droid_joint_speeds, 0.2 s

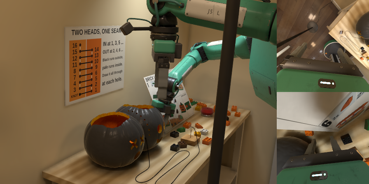R joints 67 61 -97 116 -120 62 -54, 502 -283 816, 19 9 -98, -88 -42 -21, 49. L joints 118 64 -106 97 104 -98 33, 566 419 1163, 0 0 -100, 0 -100 0, 110. Torso joints 668. Base. Camera 636 1219 1345, -2 -97 -24, -100 1 5

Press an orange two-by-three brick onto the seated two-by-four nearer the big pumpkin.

[-0.05, 0.02, 0.07, 0.04, 0.10, 0.04, 0.36, 0.55, 0.00, 0.00, 0.00, 0.00, 0.00, 0.00, 0.00, 0.00, 0.000, 0.000, 0.000, 0.00]
